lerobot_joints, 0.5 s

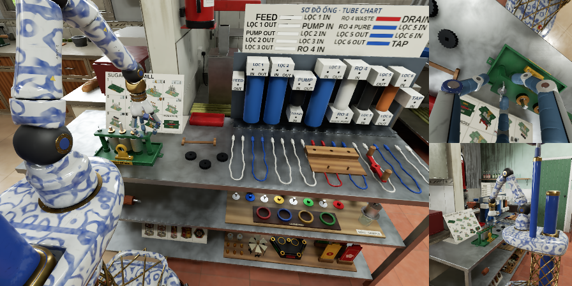R joints 3 22 -10 125 6 33 -110, 420 -80 140, 0 -1 -100, -4 100 -1, 48, tips 0 -31 146, 27 16 146, -25 23 147. Torso joints 581. Base. Camera -315 -447 649, 80 9 -59, 11 -99 0
{"j1.pos": 3.3, "j2.pos": 22.1, "j3.pos": -10.2, "j4.pos": 124.7, "j5.pos": 6.2, "j6.pos": 33.4, "j7.pos": -110.3, "grip.pos": 34, "thumb_x.pos": 0.0, "thumb_y.pos": -31.1, "thumb_z.pos": 146.2, "index_x.pos": 27.1, "index_y.pos": 15.6, "index_z.pos": 146.3, "middle_x.pos": -24.8, "middle_y.pos": 23.4, "middle_z.pos": 147.0, "t1.pos": 581.4, "forward.pos": 0.0, "left.pos": 0.0, "turn_left.pos": 0.0}

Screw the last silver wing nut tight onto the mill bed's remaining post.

{"j1.pos": 1.9, "j2.pos": 22.2, "j3.pos": -10.0, "j4.pos": 124.9, "j5.pos": 5.9, "j6.pos": 32.9, "j7.pos": -108.3, "grip.pos": 33, "thumb_x.pos": 0.0, "thumb_y.pos": -31.2, "thumb_z.pos": 146.1, "index_x.pos": 27.3, "index_y.pos": 15.8, "index_z.pos": 146.2, "middle_x.pos": -28.1, "middle_y.pos": 15.3, "middle_z.pos": 146.5, "t1.pos": 581.5, "forward.pos": 0.0, "left.pos": 0.0, "turn_left.pos": 0.0}
